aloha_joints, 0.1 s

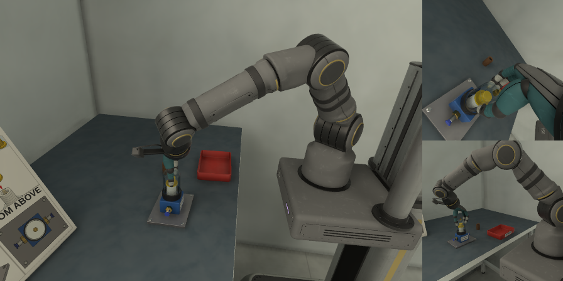R joints -49 37 -28 87 -20 71 114, 490 124 961, 1 1 -100, 17 -99 -1, 38, tips 12 13 105, 18 63 105, 4 63 105. Torso joints 560. Base. Camera 362 699 1371, 5 -89 -46, -100 -8 5
[-0.863, 0.640, -0.484, 1.518, -0.347, 1.238, 1.992, 0.47, 0.012, 0.013, 0.105, 0.018, 0.063, 0.105, 0.004, 0.063, 0.105, 0.560, 0.000, 0.000, 0.000]

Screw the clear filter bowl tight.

[-0.753, 0.855, -0.506, 1.174, -0.103, 1.614, 2.284, 0.29, 0.014, 0.023, 0.104, 0.018, 0.057, 0.104, 0.004, 0.060, 0.104, 0.560, 0.000, 0.000, 0.000]
